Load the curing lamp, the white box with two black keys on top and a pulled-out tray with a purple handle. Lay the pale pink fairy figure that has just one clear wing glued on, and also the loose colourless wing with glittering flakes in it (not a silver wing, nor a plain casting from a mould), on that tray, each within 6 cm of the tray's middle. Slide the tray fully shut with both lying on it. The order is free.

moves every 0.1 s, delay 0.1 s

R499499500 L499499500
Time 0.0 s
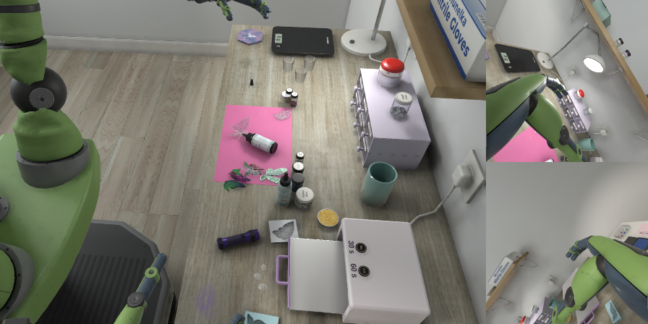C549 R483624301564507576577500436118t515472641i523610644m506610644e365554282 L502625482566520428433472431118t515527641i523390644m506390644e379555469

Li499500500m500502500
Li497500500m499521499
Li495500500m498554481
Li494500500m500567457
Li495500500m502549443
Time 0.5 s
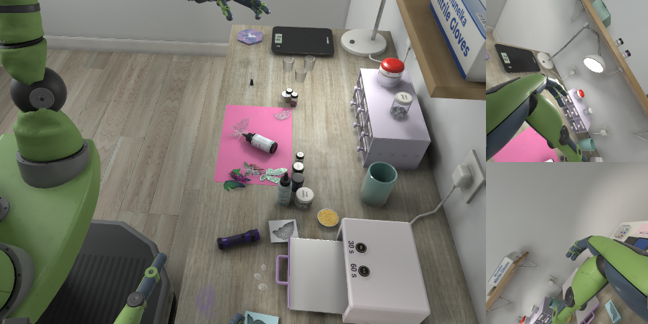C549 R483624301564507576577500436118t515472641i523610644m506610644e365554282 L502625482566520428433472431102t515528641i519390644m504433633e379555469

hold
hold
Lm500501495
Lt500499500i500501500
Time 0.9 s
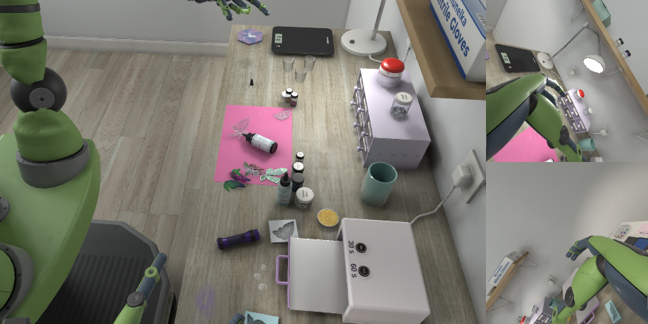C549 R483624301564507576577500436118t515472641i523610644m506610644e365554282 L502625482566520428433472431084t515528641i515390644m507467583e379555469

L497506495503497503500t500494502i500506500
L492516487506493507500t500489502i500512500
L488526479510490512500t500489504i500512500
L484532474512487515500t500488501i500512500
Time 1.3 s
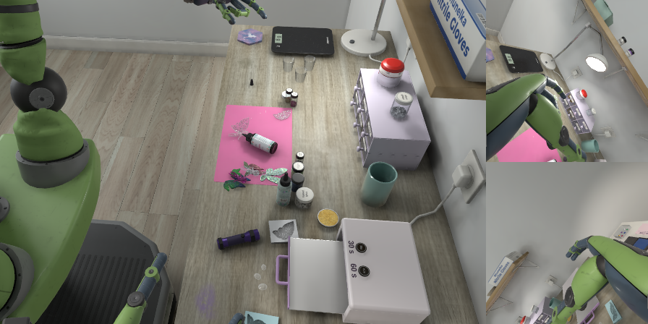C549 R483624301564507576577500436118t515472641i523610644m506610644e365554282 L502628480568525431437472428071t515519643i515399644m506467582e378554468

L484532475512488515500t500491499i500512500
L485529477511489514500t500495498i500512500
L487526480510491512500t500495500i500512500e500493474
L489522482508492511500t500494501i500512500
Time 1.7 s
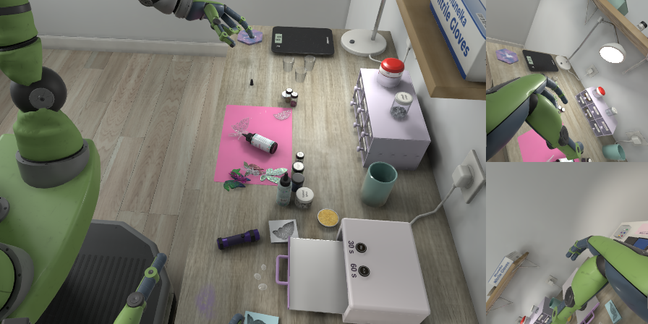C549 R483624301564507576577500436118t515472641i523610644m506610644e365554282 L497639474571543444451473417054t515509644i515415644m506467582e372553463

L491520484507493510500i500512500
L492518486507493509500t500493499i500512500
L493516487506494508500t500493501i500511500
L493516487506494507500t500489502i500505500
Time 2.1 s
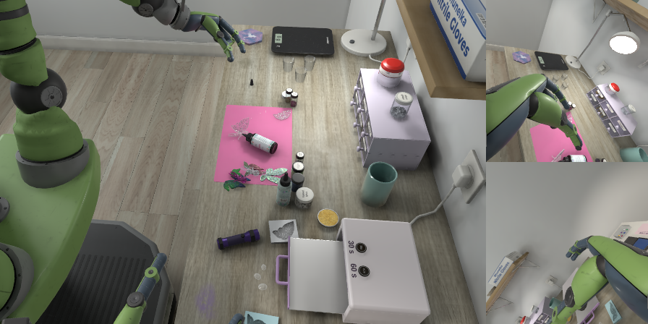C549 R483624301564507576577500436118t515472641i523610644m506610644e365554282 L495646469570555454461476411039t515503644i515430644m506467581e374550453

L493517486506494508500t500488502i500504500
L493519485507493508500t499489501
L493522484508492510500t499489500
L493526481509491511500t499500500i500502500m500500499
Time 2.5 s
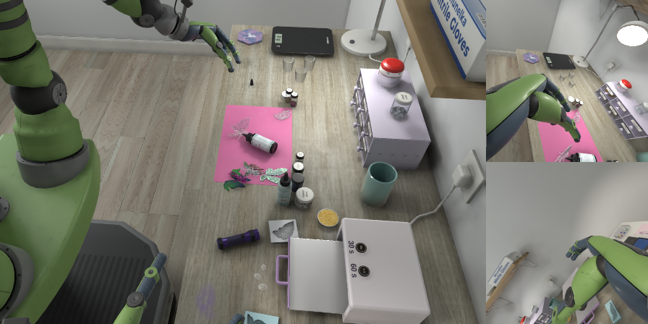C549 R483624301564507576577500436118t515472641i523610644m506610644e365554282 L492651465568563463469479407025t516491646i515436644m506466581e380548438

L494530478511489513500t499498500i500504499m500501497
L493534475512488515500t499496500i500499500m500501500
L489538473513486517500t499495500i500498500
L485539472513486517500t499495500
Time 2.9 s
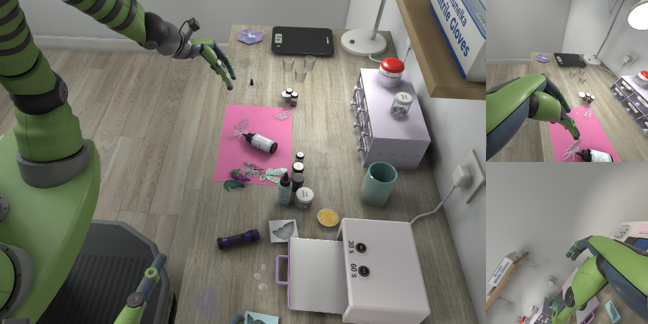C549 R483624301564507576577500436118t515472641i523610644m506610644e365554282 L490661459562575478482487403021t516487646i515437644m506466581e391553409

L482538473513486516500t499498500i500502499m501501500
L484530479511489513500t499497500i500504499m501501497
L489519487t499499500i500501500m500501500
R499499501 L494509495t499496500i500501500m500501498
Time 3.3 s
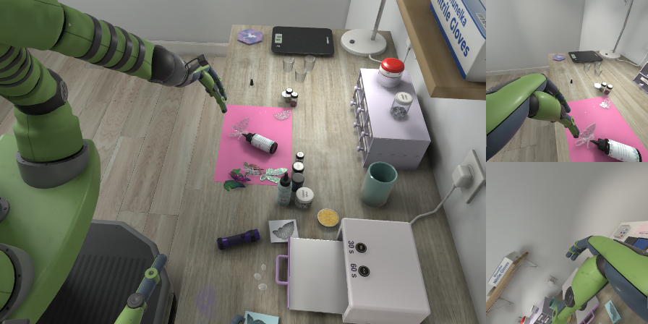C549 R483625301564507576577500436118t515472641i523610644m506610644e365554282 L485673452551586497498498400018t516485647i515438643m507465580e398566380

L497503499501499502500t499498500i500497501m500501501
hold
hold
hold
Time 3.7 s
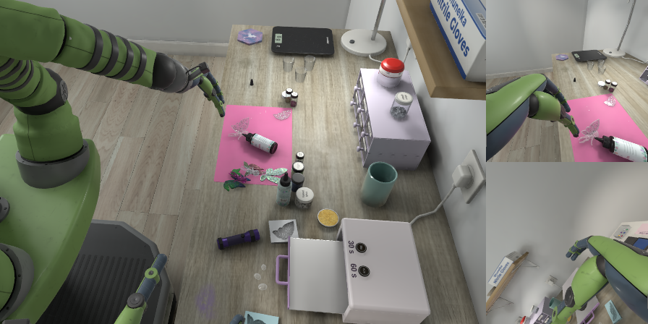C549 R483625301564507576577500436118t515472641i523610644m506610644e365555282 L484675451548588500499500400019t516484647i515436644m506465581e398569376

hold
hold
L500498501
hold
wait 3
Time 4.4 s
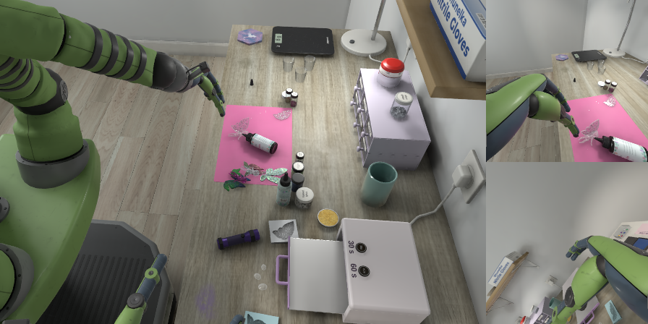C549 R483625301564507576577500436118t515472641i523610644m506610644e365555282 L484675451548588500499500400019t516484647i515436644m506465581e398569377

L504512494e510505496
L510524488e520514489
L516536483e531523483
L518540484e535529481
L517537488e533528483
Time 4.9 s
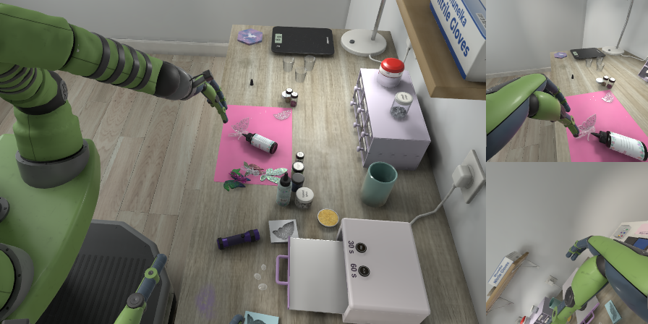C549 R483624301564507576577500436118t515472641i523610644m506610644e365554282 L487680449548588500499500400019t516484647i515435644m506465581e403572374

L515532493499501500500e530526487
L512525496e523521490
L509519497e517516493
L505511498e510510496
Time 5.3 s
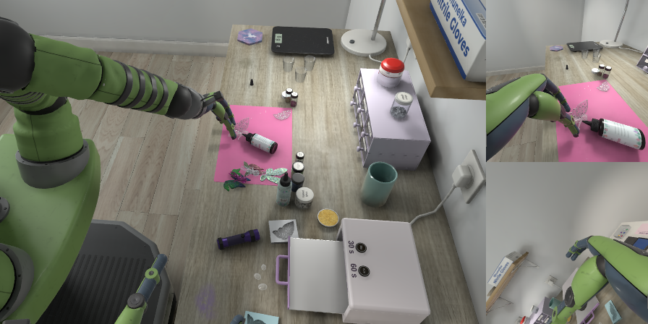C549 R483625301564507576577500436118t515472641i523610644m506610644e365554282 L492691445548588499499500400019t516484647i515435644m506465581e413581369

Le505505498
hold
Lt498498500
hold
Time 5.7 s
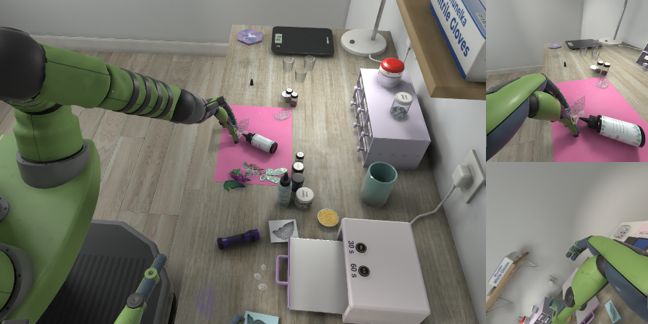C549 R483624301564507576577500436118t515472641i523610644m506610644e365555282 L493693445548588499498500400019t516484647i515436644m506465581e415583368

hold
L500501500500500500500t499495500i500505500
hold
hold
Lt499495500i500506500
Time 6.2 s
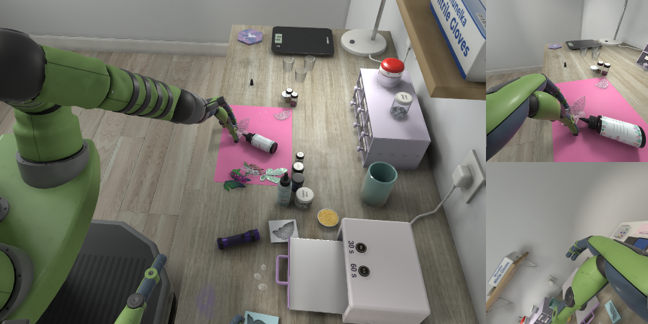C549 R483625301564507576577500436118t515472641i523610644m506610644e365555282 L493693445548588500499500400016t516482647i515437644m506465581e415584368

hold
Lt498495500i499506500
Lt498495500i499507499
Li500508499
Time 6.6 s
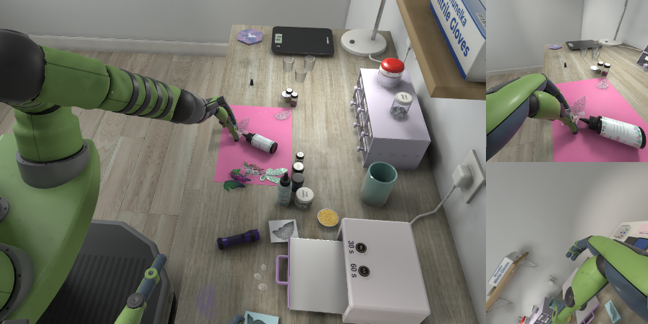C549 R483624301564507576577500436118t515472641i523610644m506610644e365555282 L493693445548588500499501400012t516479647i515438645m506465581e415584367

Lt499495500i500509499
hold
Li500509499
Lt499496499i500510498
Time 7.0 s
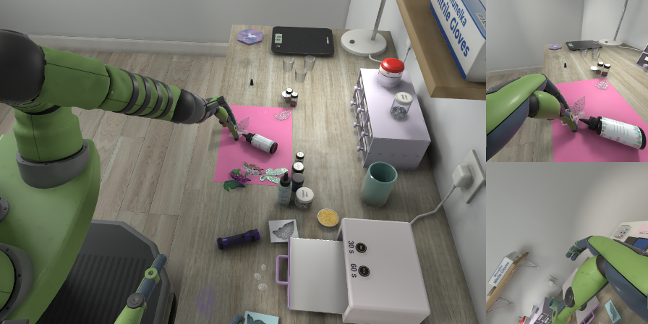C549 R483624301564507576577500436118t515472641i523610644m506610644e365555282 L493693445548587500499501400007t516475647i515441645m506465581e415584367

hold
L500503499t499496500i500509499
Lt498495499i500507499
Li500508499
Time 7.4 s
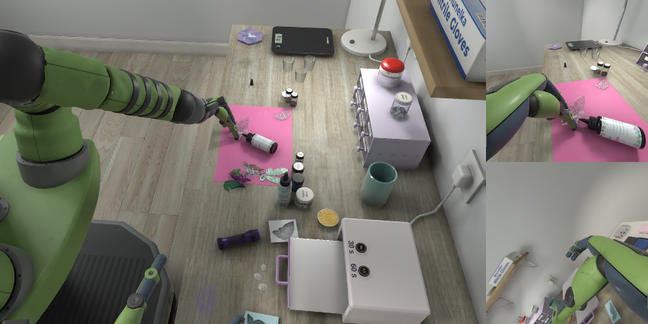C549 R483624301564507576577500436118t515472641i523610644m506610644e365555282 L493693445548587500499501400001t516472646i515447645m506465581e415584367

Lt499495500
Lt499499500i501506498
Lt499494500i501510496m500501498
Lt500489500i502514494m500500496
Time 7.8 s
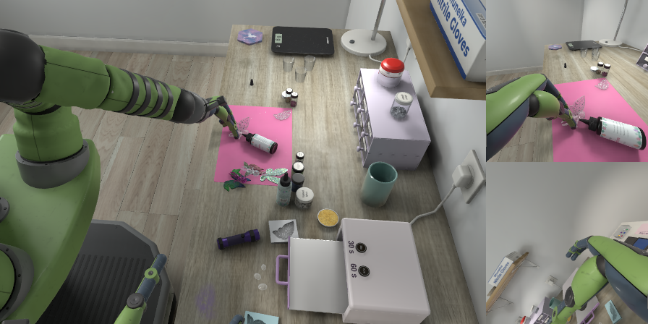C549 R483624301564507576577500436118t515472641i523610644m506610644e365555282 L493693445548587500499501400000t516470646i515449645m506465581e415584367

Lt500486499i502514494
Lm500500496
Lt499493500i501508497m500500496
Lt499495500i501507497
Lm500500496
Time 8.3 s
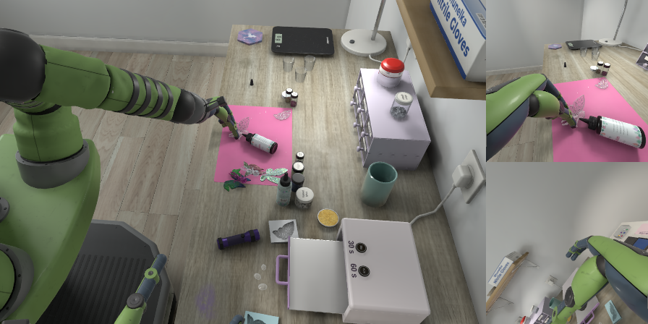C549 R483624301564507576577500436118t515472641i523610644m506610644e365555282 L493693445548587500499500400000t516469646i515450644m506464577e415584368

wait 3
L499500501m501502497
L497497504
L496490507
L494481508
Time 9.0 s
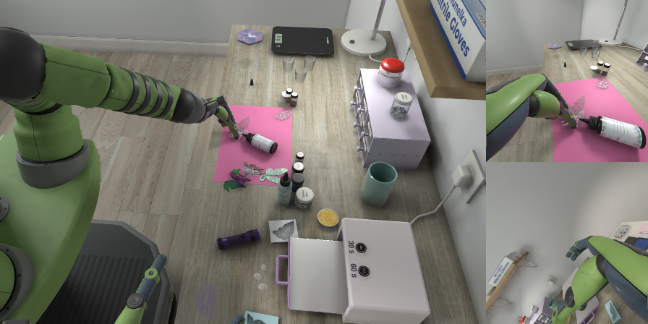C549 R483625301564507576577500436118t515472641i523610644m506610644e365555282 L493693445548588499498500400000t517469647i515451644m507465576e415583368

L494469508t499492499m500500496
L493459506t498493500e470464526
L494461505t498494499i500505498e470465527
L496473504m500500496e479475521
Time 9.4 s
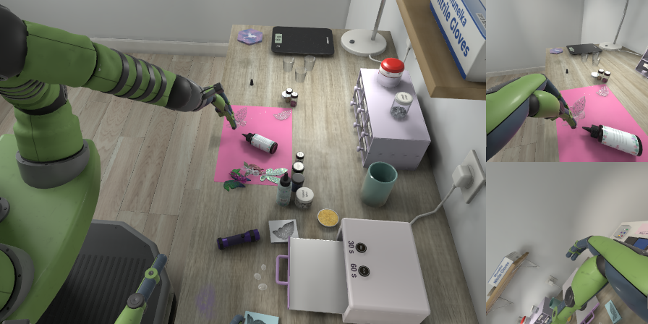C549 R483624301564507577577500436118t515472641i523610644m506610644e365555282 L491684447548588499498500400000t516469646i515451644m506465574e410576372

Lt499494500
Lt499495500
L499498501
Lm501500496
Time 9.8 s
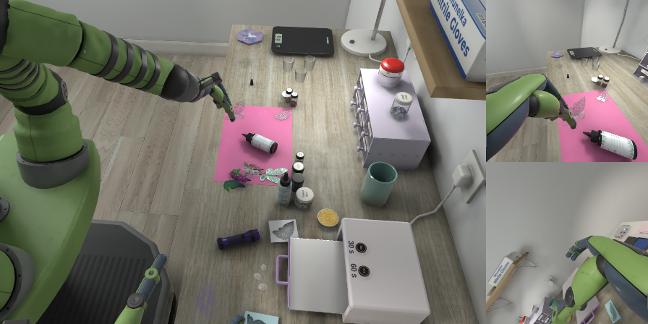C549 R483625301564507577577500436118t515472641i523610644m506610644e365555282 L491679448548588499498500400000t516469646i515451644m506465573e404570378

L499498498
L503492485500501500500e488491507
L507483469500502500500e478482517
L512474452500504499500e470477523
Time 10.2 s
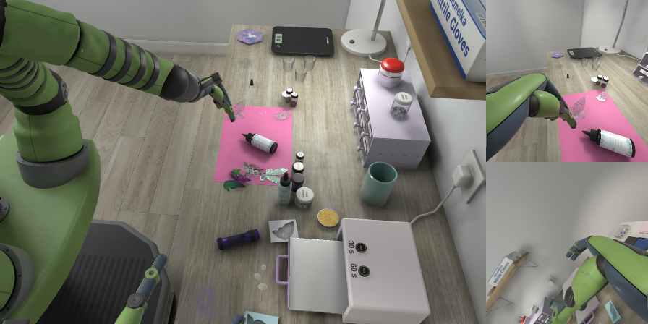C549 R484625301564507576577500436118t515472641i523610644m506610644e365555282 L491678446548588499498500400000t516469646i515451644m507465573e403570378

L514469443500504499500e469477524
L516470436500505500500e475479526
L517472433500505500500e482485521
L517477431500505500500e490492513
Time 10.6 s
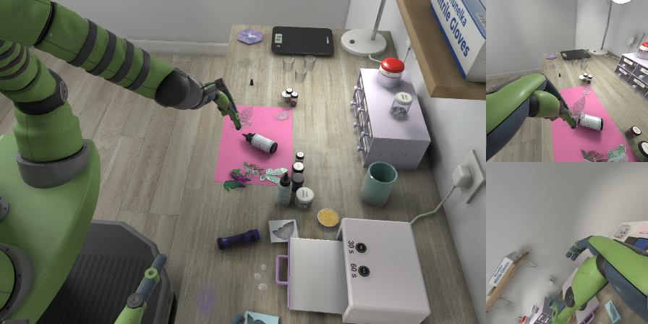C549 R483624301564507576577500436118t515472641i523610644m506610644e365554282 L496669428548587497494500400000t516469646i515451644m507465573e394563385

L517481430499505500500e495499501
L517487429499506500500e503501498
L518492428499506500500e510503496
L518496428500506500500
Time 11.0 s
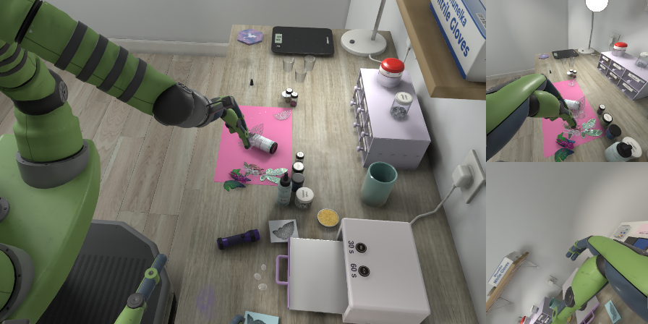C549 R483624301564507576577500436118t515472641i523610644m506610644e365555282 L501664406548588495488500401000t516469646i515451644m507465573e392561387

L518497428500505500500
L518498428499505500500
L517499428499505500500
L517499428499506500500
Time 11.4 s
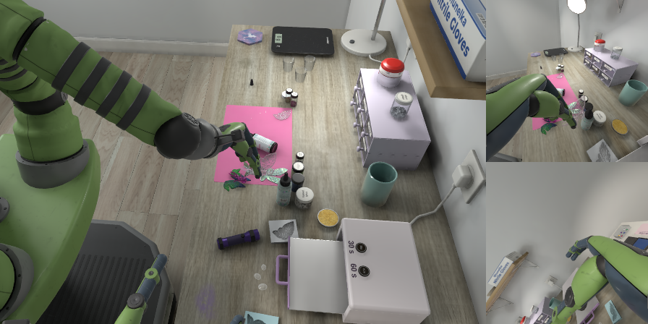C549 R483625301564507576577500436118t515472641i523610644m506610644e365554282 L507663383548588492483501401000t516469646i515451644m507465573e396564383

L517499428499506500500
L518500428499506500500
L519501429499506500500
L522507431500505500500
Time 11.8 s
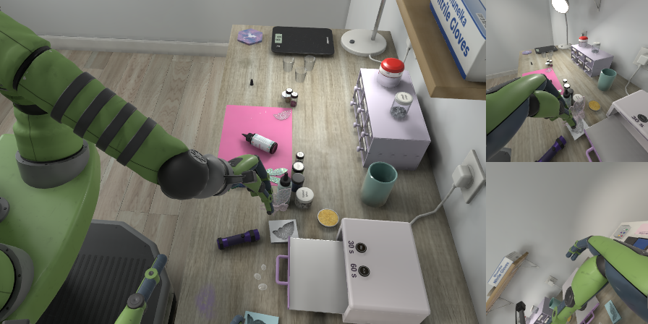C549 R483625301564507576577500436118t515472641i523610644m506610644e365554282 L513663360547588489477500403000t516469646i515451644m507465573e401570376

L525515435500505499500t498493500i501506498
L528530444t498494499i501505498
L531542456499503499500t498493500i501506498
L530549470t498492500i501508497
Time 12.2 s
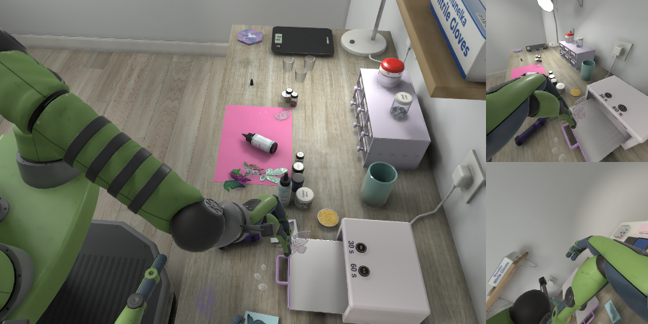C549 R483625301564507576577500436118t515472641i523610644m506610644e365554282 L521668339547588488473501404000t516469646i515451644m507465573e409581367

L529549482t498491500i501509497m500500496
L523543490t499490499i502510496
L519535495t499489499i502511495
L513526497t499493500i501507497
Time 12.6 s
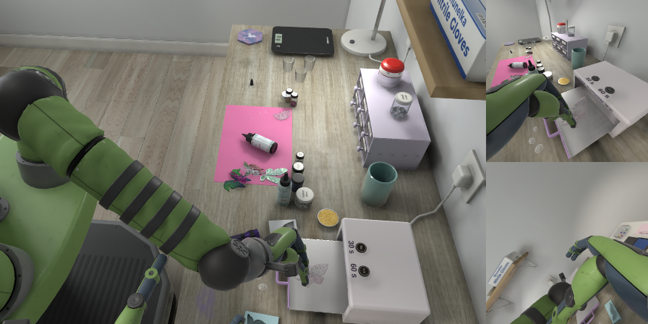C549 R483625301564507576577500436118t515472641i523610644m506610644e365554282 L530683333546588487472500404000t516467646i516451644m506465572e419595360

L510519498t499497500i500505498m501500496
L506511499
Lm500500497
Li500504498
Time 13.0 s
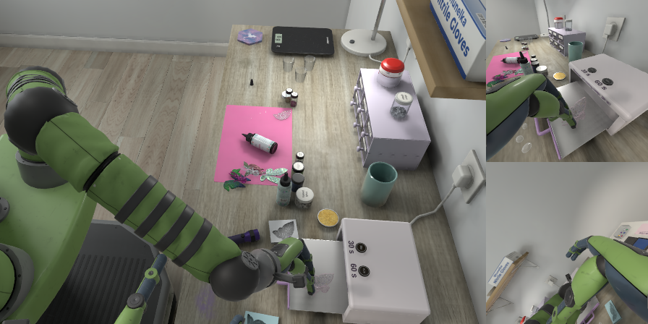C549 R483625301564507576577500436118t515472641i523610644m506610644e365554282 L533690332547587486472500404000t516469646i515451644m507465571e423601358

hold
hold
Lt499498500i500502499m500500499
Lt500499500i501500500m500501500
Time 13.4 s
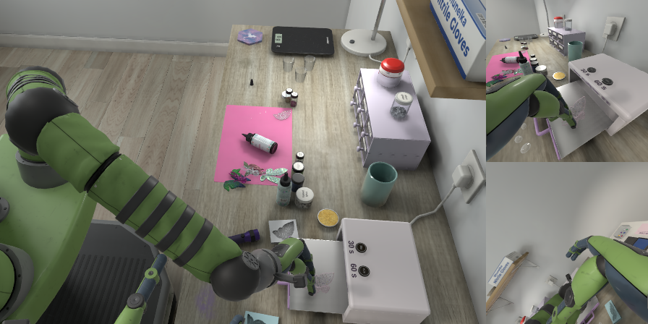C549 R483625301564507576577500436118t515472641i523610644m506610644e365554282 L533690332547587486471500404000t516469646i515451644m506465571e423602358

Lt500501500i500499500m500501500
Lt500502500i500499500m500500499
Lt500503500i500498500
Lt499503501i500498500
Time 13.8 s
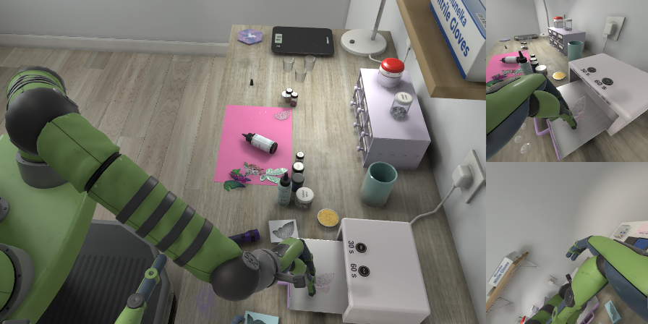C549 R483625301564507576577500436118t515472641i523610644m506610644e365554282 L533690332547587486471500404000t517470646i515449645m506465571e423602358

Lt498509500i500489499m500500503
Lt498514500i500486499m500501506
Lt498511500m500501507
Lt499505500i500495500m501501504
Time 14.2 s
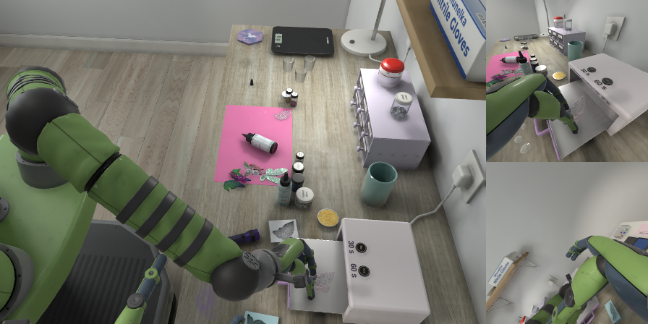C549 R483625301564507576577500436118t515472641i523610644m506610644e365554282 L533690332547587486471500404014t516481647i515437644m506467575e423602358

Lm501500503
Lm501500503
hold
L499498501
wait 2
L499498501t498501499m500499503
hold
L498495501m500499504
L495491503
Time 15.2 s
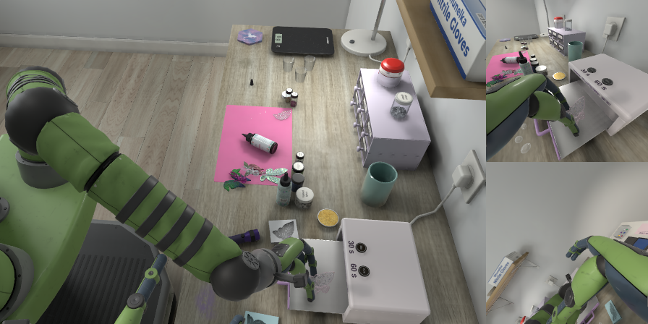C549 R483625301564507576577500436118t515472641i523610644m506610644e365554282 L533689332547587486471500404017t517482647i515434644m506467578e423602358

L491484505
L487476507
L482467508e480475507
L477457507e475469510
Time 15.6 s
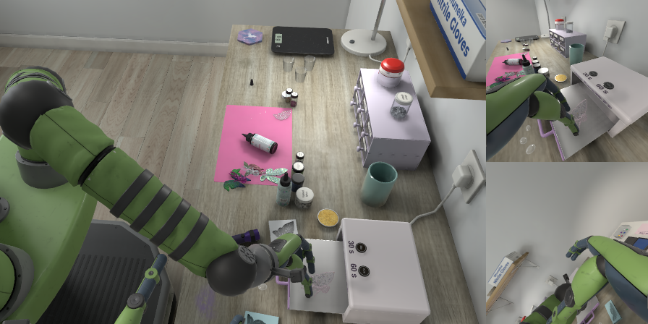C549 R483625301564507576577500436118t515472641i523610644m506610644e365554282 L531686333547587486471500404016t517482647i515434644m506467580e421598359

L474452508e473466512
L473450507t498502499m500500502e473465514
L477459506e478472513
L485473504e486483508
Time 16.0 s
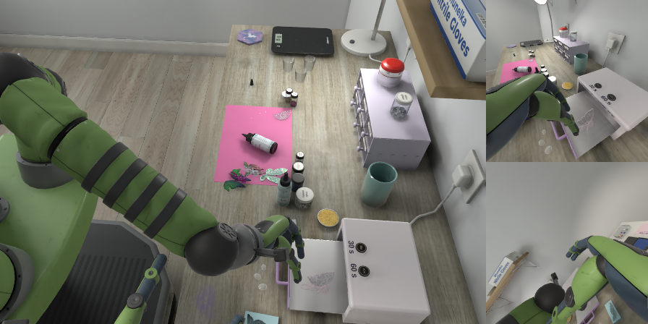C549 R483624301564507577577500436118t515472641i523610644m506610644e364555282 L524672335547587486471500404016t517482647i515434644m506467580e413588363

L492487502
hold
hold
Lt499503498
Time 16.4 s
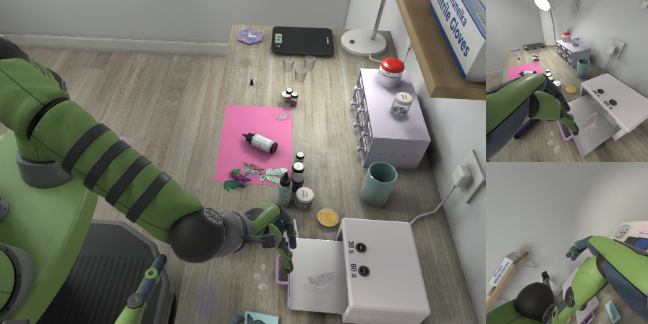C549 R483625301564507576577500436118t515472641i523610644m506610644e365554282 L520666336547587486471500404016t517481647i515434644m506467581e409583365

hold
Lt499508499i500494502m499499507
Lt499517500i502479503m499497525
Lt499536496i505465501m498466553
Lt499539494i507465498m499442552
Lt500528494i506477497m501433533
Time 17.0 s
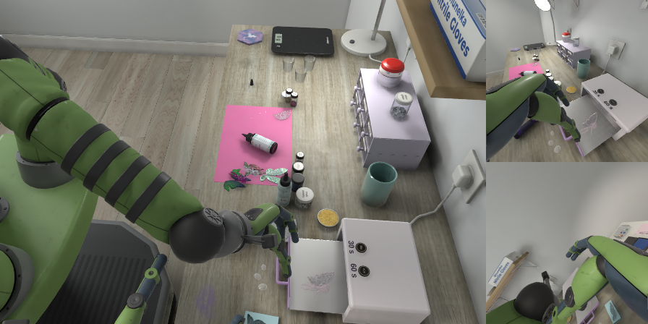C549 R483625301564507576577500436118t515472641i523610644m506610644e365554282 L520666336547587486471500404047t516498646i517413647m505460612e409583365

Lt500515496m501465509
Lm501478500
Lt500503499
Lt499501500m501493499
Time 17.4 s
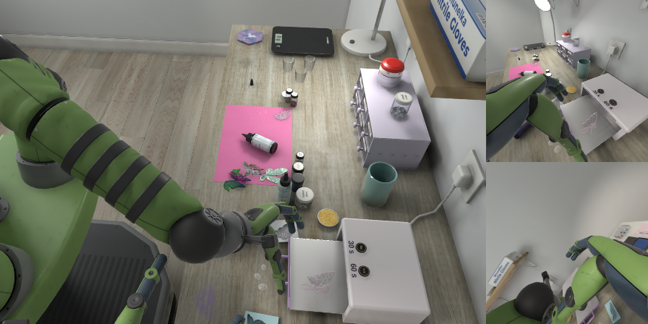C549 R483625301564507576577500436118t515472641i523610644m506610644e365554282 L520666336547587486471500404118t516526641i523390644m505397645e409583365

hold
hold
hold
Le506498505
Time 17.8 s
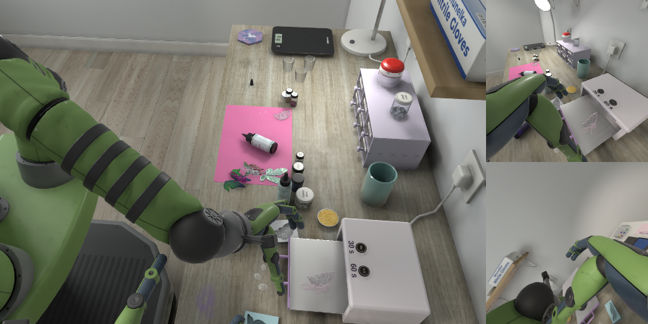C549 R483625301564507576577500436118t515472641i523610644m506610644e365554282 L520666336547587486471500404118t515528641i523390644m506390644e409583365

Le509495510
L499499502500501500500t500498501i500502500m500502500e511493513
L494496515502505499500t500493502i500508500m500507500e497484515
L487491533504511498500t500489502i500512500m500512500e480472520
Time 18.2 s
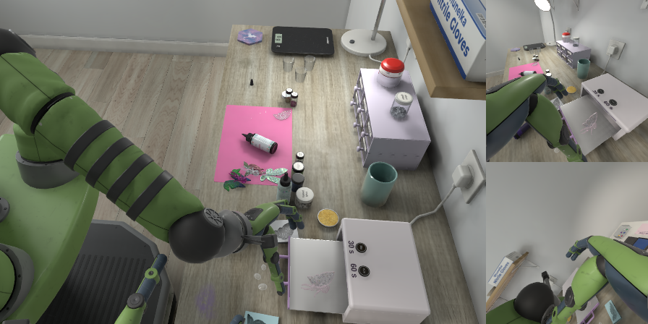C549 R483625301564507576577500436118t515472641i523610644m506610644e365555282 L520666336547587486471500404118t515526641i523391644m506391644e411582367

L479486551506516497500t500490502i500512500m500512500e465462527
L474483562507520497500t500492502i500512500m500512500
L473484567508522497500t500490500i500512500m500512500
L473485569509523497500i500512500m500512500
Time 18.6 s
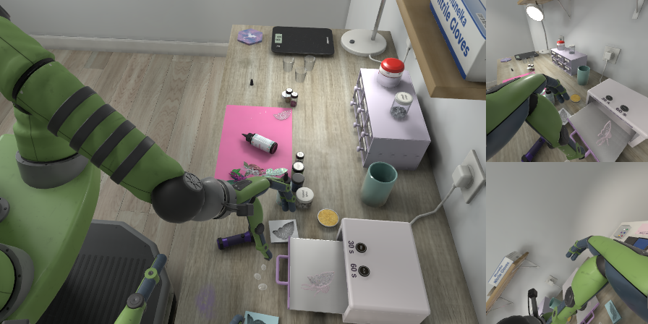C549 R483624301564507577577500436118t515472641i523610644m506610644e365555282 L515662350547587484456507411092t515514644i523408644m506407644e403572374

L475486570510523497500t500495499i500512500m500512500
L477487569511522497500t500495500i500512500m500512500
L480489567512521498500t500493498i500512500m500512500e464483521
L483491564513521498500t500492499i500512500m500512500e466493507
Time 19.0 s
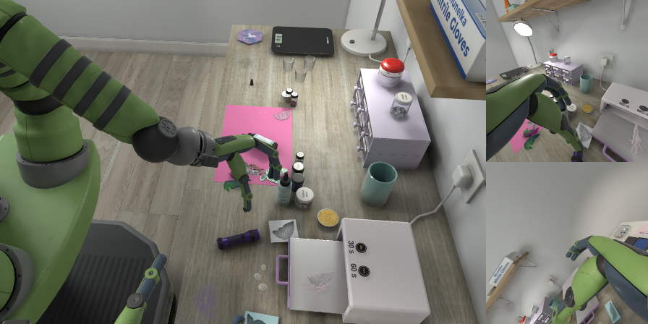C549 R483624301564507577577500436118t515472641i523610644m506610644e365555282 L508657372546587481435518426069t515507644i523423644m506423644e390562386

L486493557512519499500t500492501i500511500m500511500e470502492
L489496548511515499500t500490501i500505500m500505500e481500498
L491497539510512500500t500488501i500503500m500503500
L493498535509511500500t500488501
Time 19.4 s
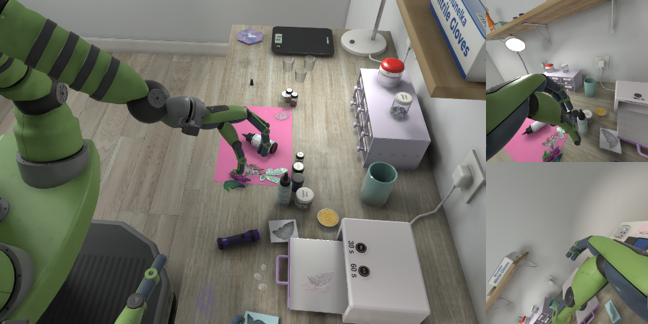C549 R483624301564507577577500436118t515472641i523610644m506610644e365555282 L504655389543589484423528443044t515494646i523435644m506434644e381560387

L495497540510513499500t500499500i500502500m500502500
L495497548512516499500t500497501i499504499m500503499
L495496554514519499500t499496500i499500500m500501500
L495496557516520499500i500501500
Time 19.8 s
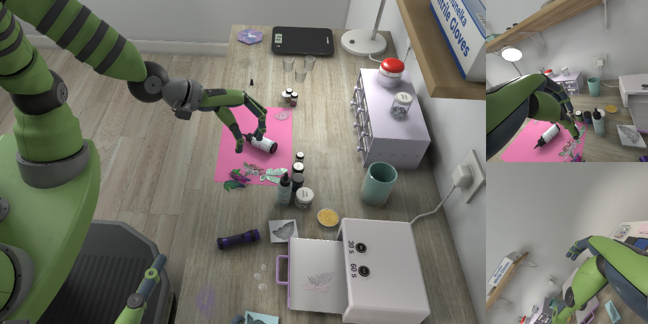C549 R483625301564507577577500436118t515472641i523610644m506610644e365555282 L502655402542590488416533458034t515487647i523438643m506437643e384553405

L494495558516521498500t500493500i500503499m500501499
L494496558516520498500t500499500i501499500m500499500e500498595
L494497555515519499500e496503590
L495498550514517499500
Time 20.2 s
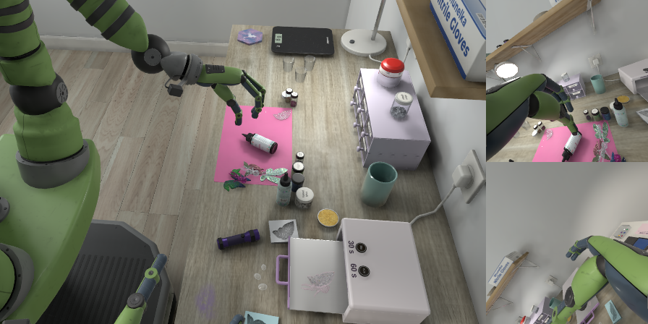C549 R483624301564507577577500436118t515472641i523610644m506610644e365555282 L500653420541591495410540484029t515481647i523438643m506437643e386549434

L496499545513516499500
L496500543512515500500
L497500544512516500500
L499500543512515501500
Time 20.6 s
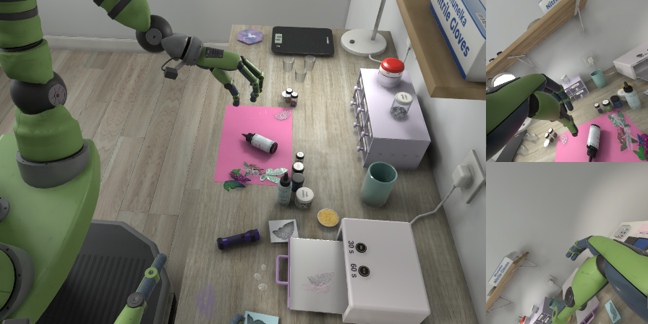C549 R483624301564507577577500436118t515472641i523610644m506610644e365555282 L499653435542591500409542506031t515482647i523437644m506436643e384551454

L501502540511515502500
L503504537510514503500
L504505532509514504500
L505505526508512504500
